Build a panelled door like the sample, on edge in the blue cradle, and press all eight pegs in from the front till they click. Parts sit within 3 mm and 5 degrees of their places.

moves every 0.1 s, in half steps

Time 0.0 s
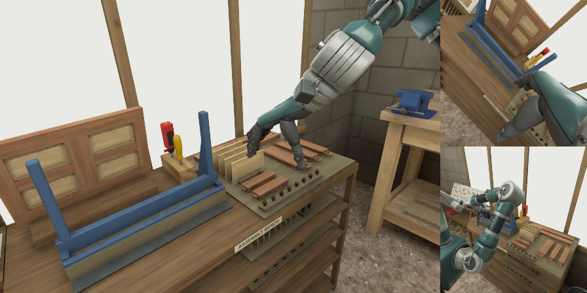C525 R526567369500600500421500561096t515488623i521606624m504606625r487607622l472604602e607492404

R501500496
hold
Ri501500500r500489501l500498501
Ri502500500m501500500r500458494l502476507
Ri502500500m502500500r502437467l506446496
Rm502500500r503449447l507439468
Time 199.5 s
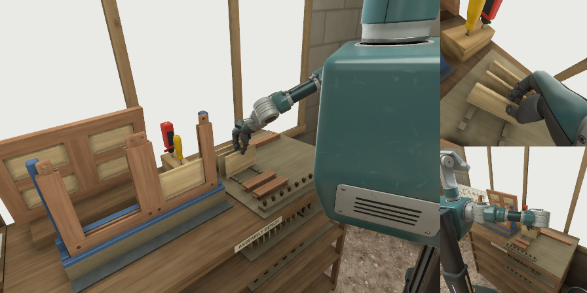C525 R514614476495600507441491580003t515537624i524553626m507555625r490540561l479539555e606532447

R501454498r500500497l500500498
R501452498
R501468498i496489496m498491495r500501498l500501498
hold
hold
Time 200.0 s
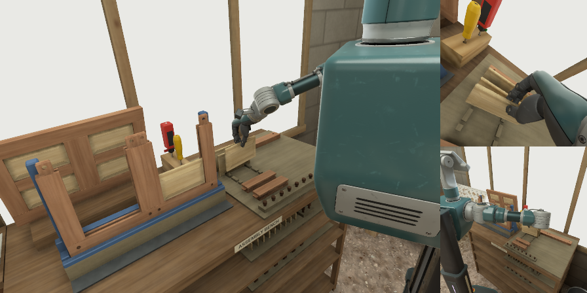C525 R514607476495600507441491580003t514536624i524553626m506555625r491541558l479540552e609531445

R500498496t503521492r499501499l500501499
R498496495
R489484494
R473466492r500501499l500501499
R452442484
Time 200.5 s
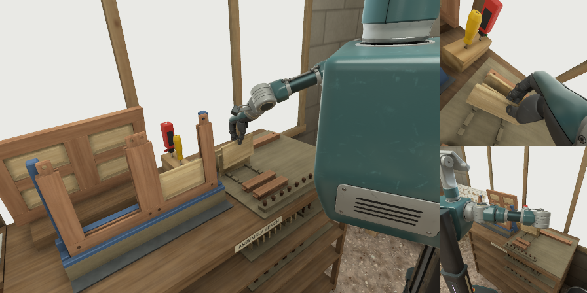C525 R511604476495600507441491580003t514536624i524553626m506555625r490542557l478541551e607531446

R436422478499502502500
R422408473
R418404467
R417404460500502500500
R419406455
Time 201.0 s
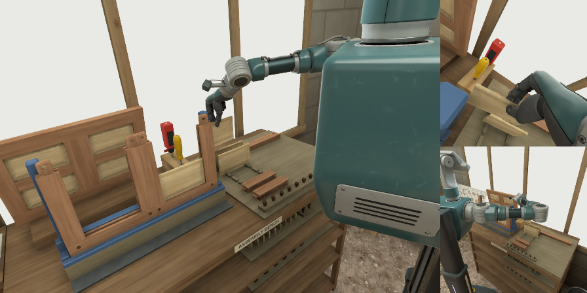C525 R489579468494600506442491581003t514536624i524553626m506555625r490542556l478542551e592529452

R419410448497502501500
R419412442e411460509
R419416436499502502500e409452504
R422418430
R424426424499502502500
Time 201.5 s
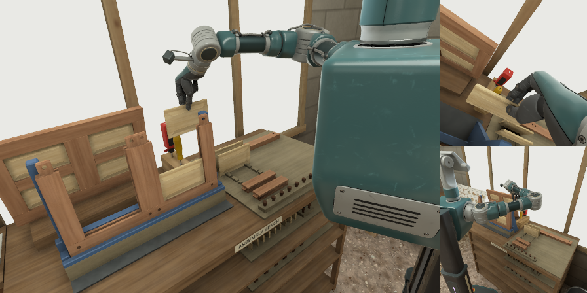C525 R468557452493600505444492582003t514536624i524553626m506555625r490542556l478542551e568520454

R424430418
R426434413499502502500
R428440407497502501500e399458467
R430444401e402458459
R432452398499502502500e403462451
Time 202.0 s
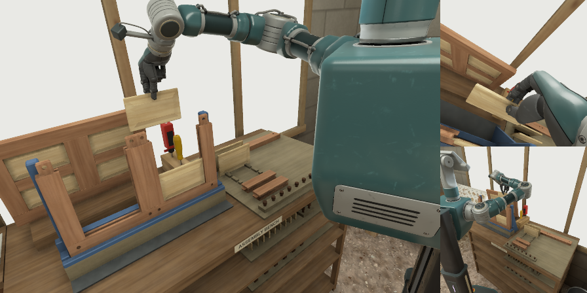C525 R448541428492600503445493583003t514536624i524553626m506555625r490542556l478542551e541510446

R433460394499502502500e405472445
R434466392499502502500e408474438
R434472390499502502500e410474428
R435480388499502502500e414478421
R436488393499502502500e419488419
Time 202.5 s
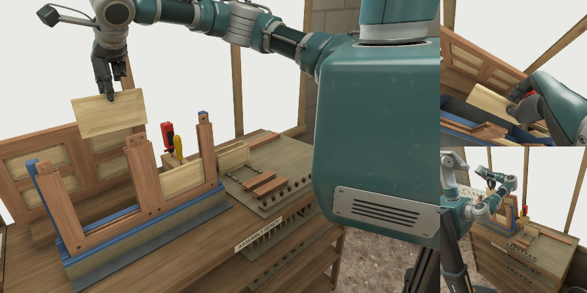C525 R430534400491600502447493584003t514536624i524553626m506555625r490542556l478542551e516502428

R438496404e429496420
R449502430499500502500e447500435
R466504455
R484500479
hold
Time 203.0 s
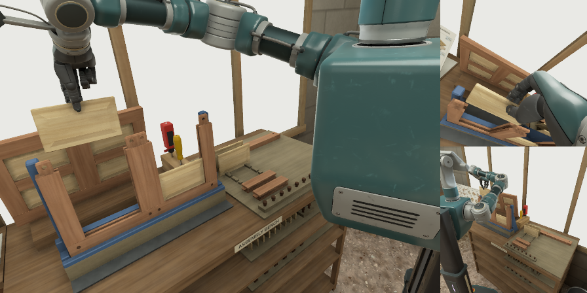C525 R420535386490600502447493585003t514536624i524553626m506555625r490542556l478542551e504502414

hold
hold
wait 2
R502500494
hold
hold
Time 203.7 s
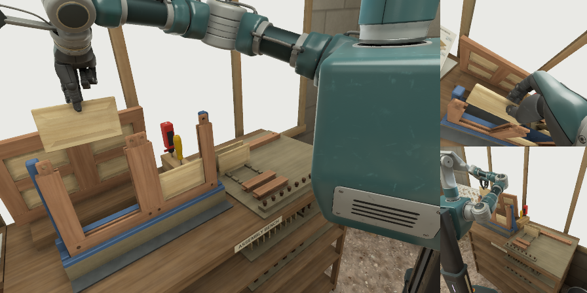C525 R420535386490599502447493585003t514536624i524553626m506555625r490542556l478542551e504502414

hold
R503502497
R503506497497500501500
R503510497
R503510497
R503510497
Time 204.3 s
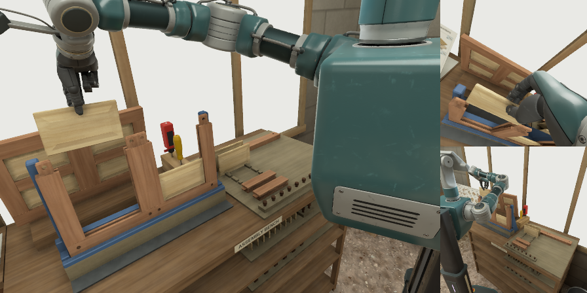C525 R420537386490599501447494585003t514536624i524553626m506555625r490542556l478542551e504503415

R503508497
R503506497
R504504500
R504504500501500498500
R501504496504500495500
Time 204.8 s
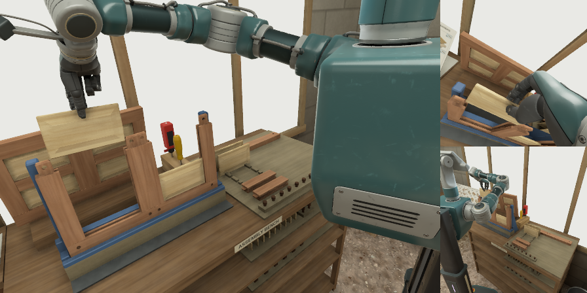C525 R421539387490599501447494585003t514536624i524553626m506555625r490542556l478542551e505504416

R496506492504500495500
R495508492504500495500
R496510494504500495500
R500510496
R501510496
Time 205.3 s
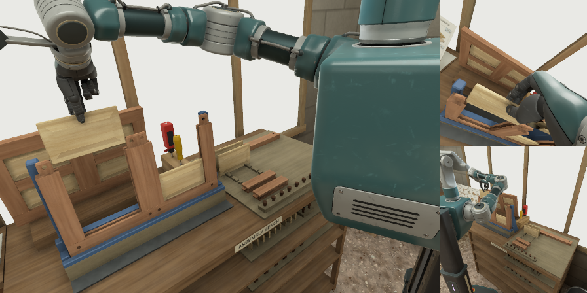C525 R420541386494600504447494584003t514536624i524553626m506555625r490542556l478542551e503505413

R501510496
R501510496
R501510496
hold
hold
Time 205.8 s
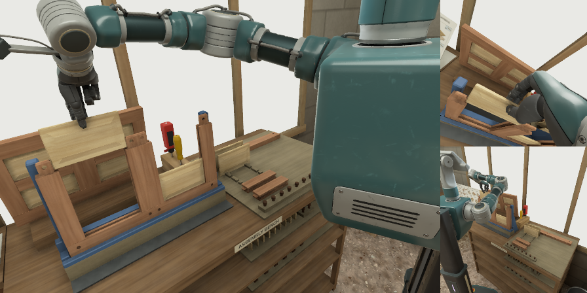C525 R420544386494600504447493584003t514536624i524553626m506555625r490542556l478542551e502506414

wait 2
R501498498499500502500
R501500498
R501504498501498503500
R501506496
R501508496
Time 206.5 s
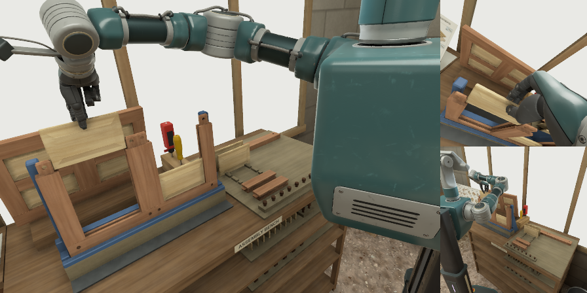C525 R420545386493600504446493584003t514536624i524553626m506555625r490542556l478542551e503507414

R501510496
R501510496
R501510496
R503510499
R503510499
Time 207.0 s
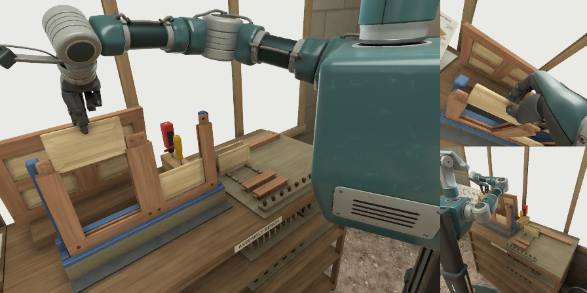C525 R420548386493600504446492584003t514536624i524553626m506555625r490542556l478542551e502509415

R501510496e497500497
R501508496
hold
hold
hold
R501502496
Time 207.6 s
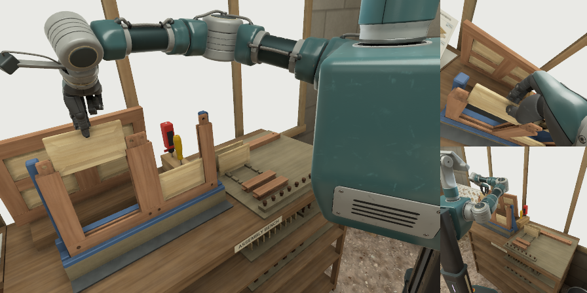C525 R420550386493600504446492584003t514536624i524553626m506555625r490542556l478542551e502509415

R501506496
R501514496
R501520498
R501526498
R501530496
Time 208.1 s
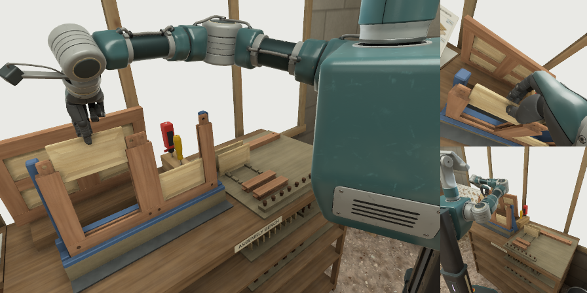C525 R420554386493600504446493584003t514536624i524553626m506555625r490542556l478542551e502511416

R501530496
R501532498
R503532499
R501532498500502500500
R501532496
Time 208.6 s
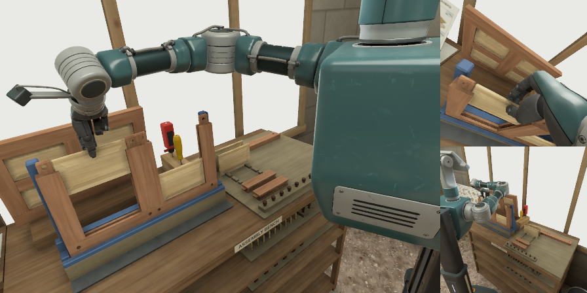C525 R420564386493600504447493584003t514536624i524553626m506555625r490542556l478542551e502516416

R501532496501500498500e495512496
R501530496e498512499
R501530496e498512499
R501532496
R501532498
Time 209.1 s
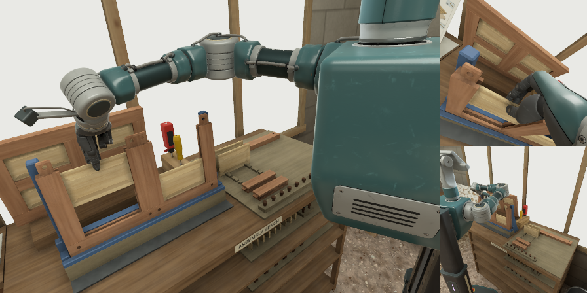C525 R420573386493600505447493584003t514536624i524553626m506555625r490542556l478542551e501520416

R501532498
R501530496
R501526496
R501522496
R503516497
